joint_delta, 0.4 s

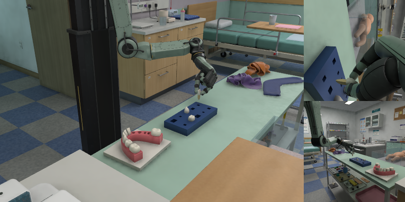R joints -49 2 94 -60 -90 24, 484 148 101, 10 -74 -66, 99 9 5, 1, tips 19 43 149, 21 72 150, 8 53 83, -13 50 73. Torso joints 755. Camera 1185 -882 605, -64 65 -41, 71 70 0

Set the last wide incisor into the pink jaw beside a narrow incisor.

R541491547513515476499t501504499i500497499m500500500r500500500
